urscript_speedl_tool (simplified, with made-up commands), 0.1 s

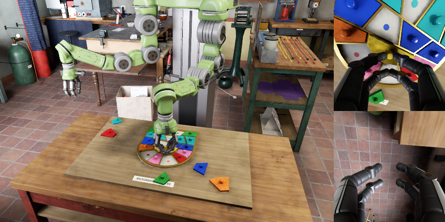R -534 609 1306, 0 100 0, -14 0 -99, 26, tips 18 -21 146, 18 21 147, -18 21 146, -18 -21 146. L -12 668 863, 0 100 0, 98 0 18, 8, tips 18 12 146, 18 -11 146, -18 -5 144, -18 6 144. Base. Camera 716, -1 49 87, 100 1 0

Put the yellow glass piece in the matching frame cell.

right: speedl(in_tool([0.000, 0.000, 0.000, 0.00, 0.00, 0.00]), a=5)
right: rq_move(201)
right: set_thumb([0.000, 0.000, 0.000])
right: set_index([0.000, 0.000, 0.000])
right: set_middle([0.000, 0.000, 0.000])
right: set_ring([0.000, 0.000, 0.000])
left: speedl(in_tool([0.005, -0.006, 0.033, 0.00, 0.00, 0.00]), a=5)
left: rq_move(255)
left: set_thumb([0.000, 0.000, 0.000])
left: set_index([0.000, 0.000, 0.000])
left: set_middle([0.000, 0.000, 0.000])
left: set_ring([0.000, 0.000, 0.000])
set_base([0.000, 0.000, 0.00])
